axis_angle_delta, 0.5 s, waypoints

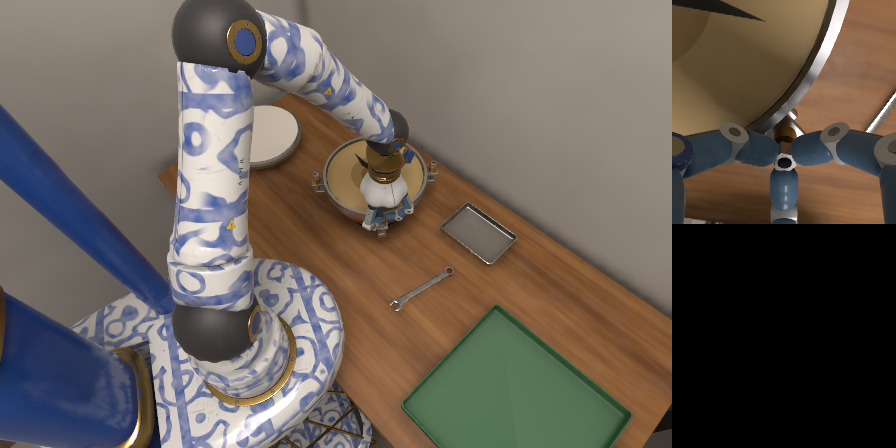R 392 202 896, -1 -1 -100, 6 -100 1, 11, tips 0 -13 133, 12 7 134, -12 7 133. Base. Camera 172 -254 1642, 14 54 -83, 93 -35 -7

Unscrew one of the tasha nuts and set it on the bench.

position: 0.0 0.0 0.0; rotation: 0.01 0.00 1.00 31.8; gripper: 0.0; thumb: 0.0 0.5 -0.4; index: -0.8 -0.5 -0.6; middle: 0.7 -0.4 -0.5
